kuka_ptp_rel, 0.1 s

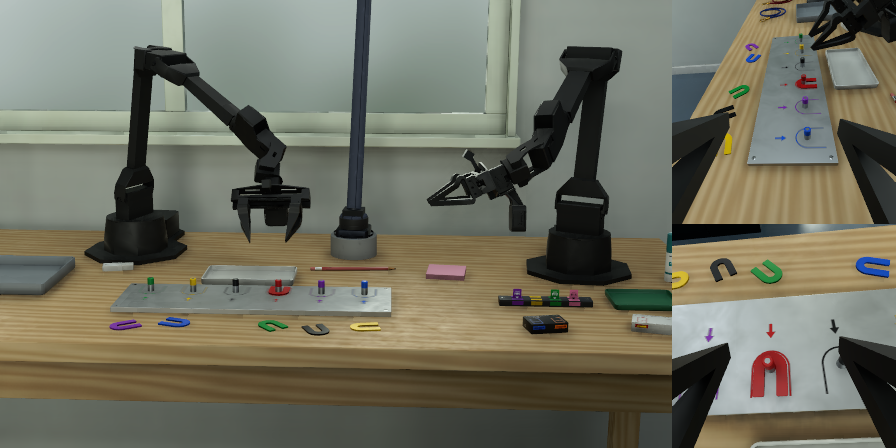R joints 73 8 117 118 -51 108, 312 -117 109, 74 10 -66, 11 -99 -3, 66. L joints 22 -12 133 82 50 60, 328 194 191, 17 -89 -42, -98 -12 -15, 66. Camera 2115 298 562, -96 -15 -23, -16 99 0

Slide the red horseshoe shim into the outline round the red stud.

R: PTP_REL {A1 0.16, A2 -0.28, A3 0.08, A4 0.28, A5 -0.90, A6 -0.54}
R: GRIP(65.9)
